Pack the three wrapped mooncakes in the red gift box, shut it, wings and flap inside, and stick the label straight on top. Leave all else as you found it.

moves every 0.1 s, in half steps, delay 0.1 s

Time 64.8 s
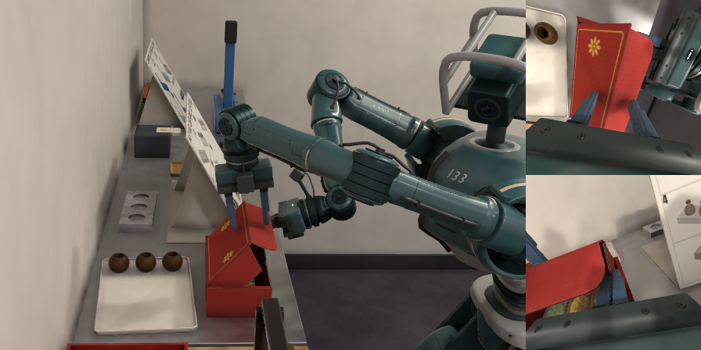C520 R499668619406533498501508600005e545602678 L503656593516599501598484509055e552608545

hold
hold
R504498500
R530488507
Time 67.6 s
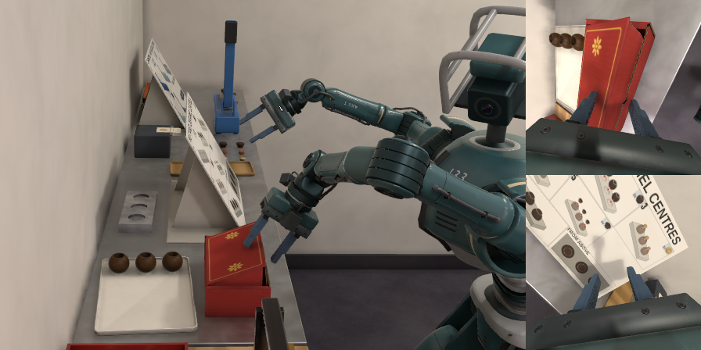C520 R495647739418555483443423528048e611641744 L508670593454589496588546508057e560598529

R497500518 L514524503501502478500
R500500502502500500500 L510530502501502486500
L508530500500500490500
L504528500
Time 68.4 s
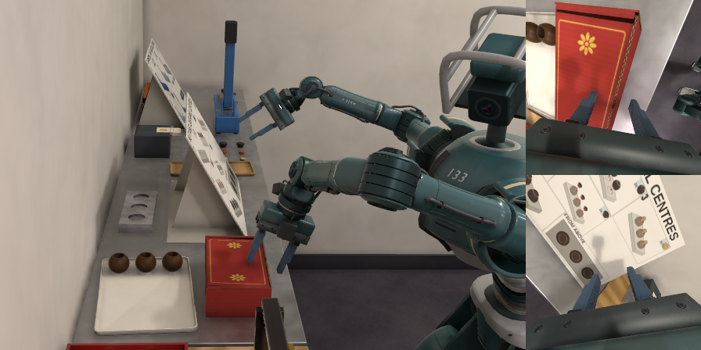C520 R495647741418555483442422524048e611640744 L510678594465594497593535508057e558603529

L502506500500500496460
L502480498501500488460e506492500
L498450492503500482460
L483430471509502480460
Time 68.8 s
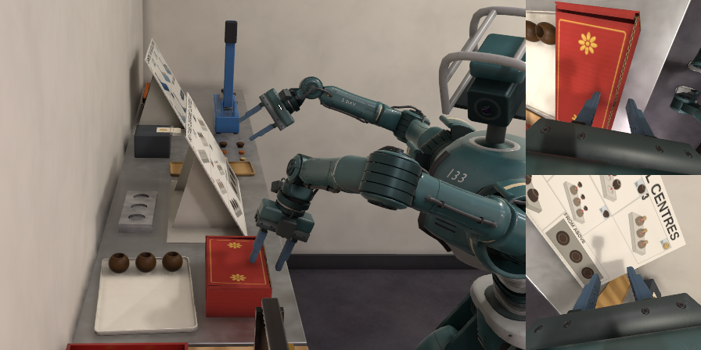C520 R495647741418555483442422524048e611641744 L511673593471596498595529509038e559601529

L468428447515502481462
L457436428519502481500
L455444426519502483500
L461450432517502487500
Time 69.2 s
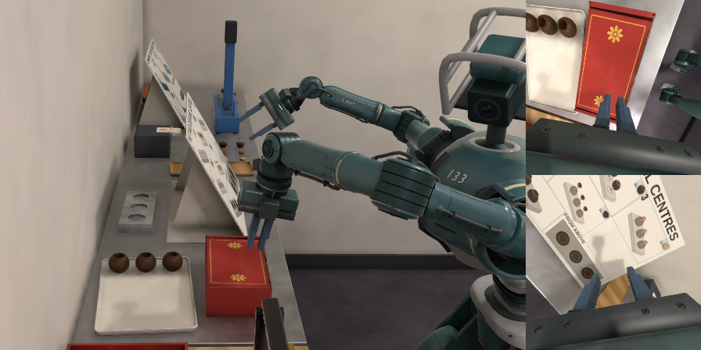C520 R495647741418555483442422524048e611641744 L503660580484598510598515510002e562604519

L468460445513500489500
L481476467508500492500
hold
hold
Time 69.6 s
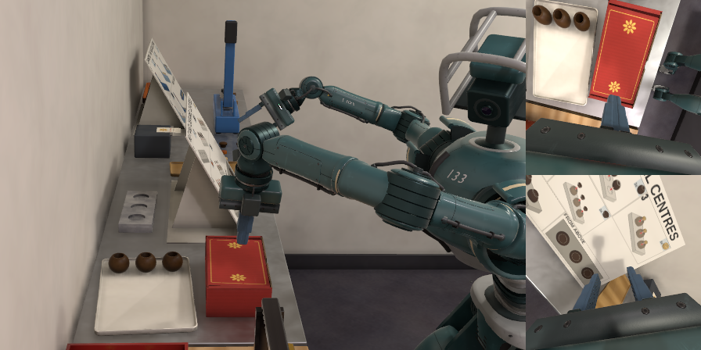C520 R495647741418555483442422524048e611641744 L499654572490598517599508510000e563605516

hold
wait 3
L500500502
hold
hold
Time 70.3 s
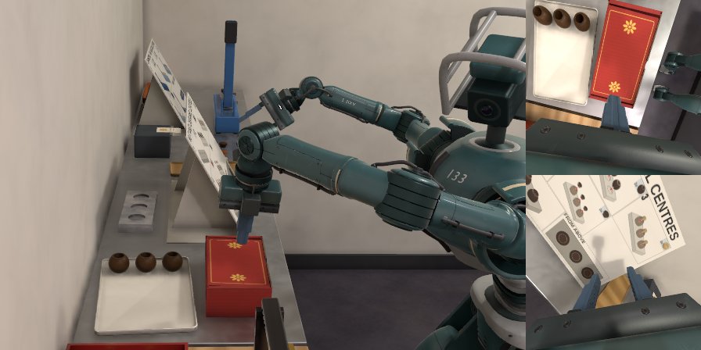C520 R495647741418555483442422524048e611641744 L499654573490598517599508510000e563605516

hold
L529496479
L560490455
L585484434e568488419
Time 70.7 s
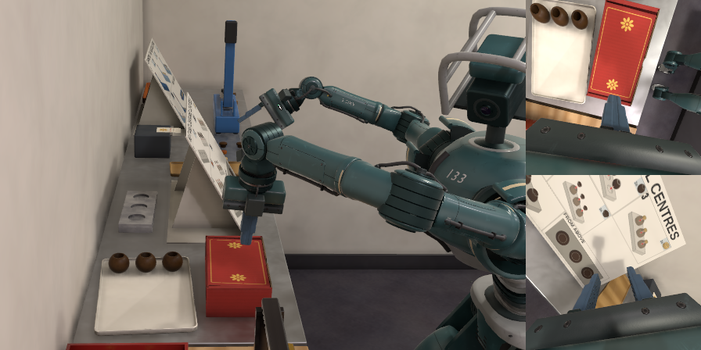C520 R494647741418555483442422524048e611641744 L502654570490598517599508510000e564605514

L595484428
L601484424
L603484424
L603484422
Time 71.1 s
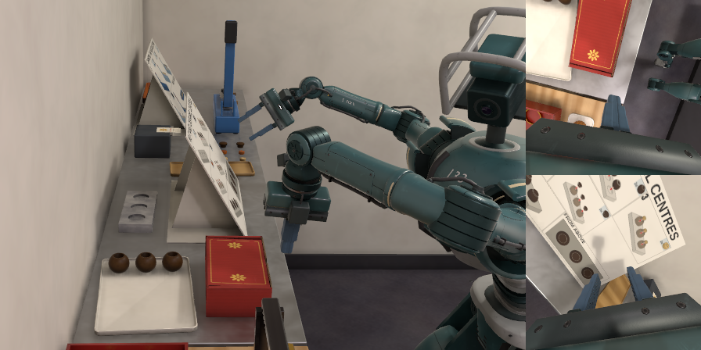C520 R495647741418555483442422524048e611640744 L525650553489598517599509511000e585606493

L603484422498500498500
L603484422
L601484426
L591486434
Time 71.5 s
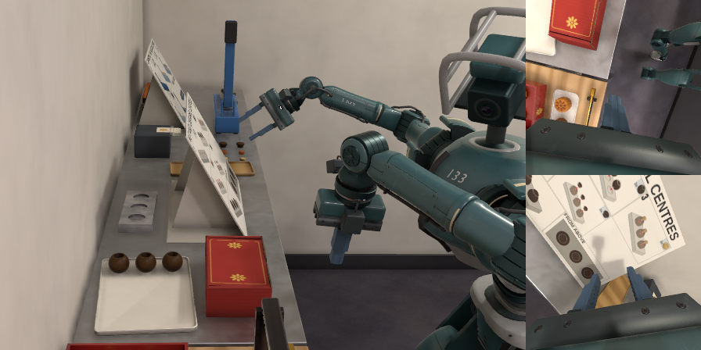C520 R495647741418555483442422524048e611640744 L546646538489598517599509511000e605614481

L575488443
L546494466
hold
hold
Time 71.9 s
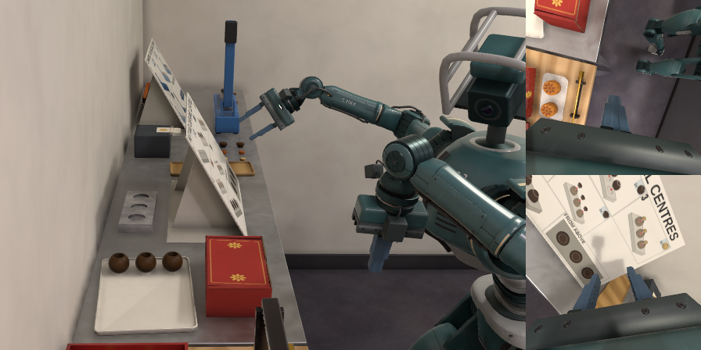C520 R495647741418555483442422524048e611640744 L556644530490598517599509510000e615620477

hold
L500500500500500500500
B503497499
B508491496
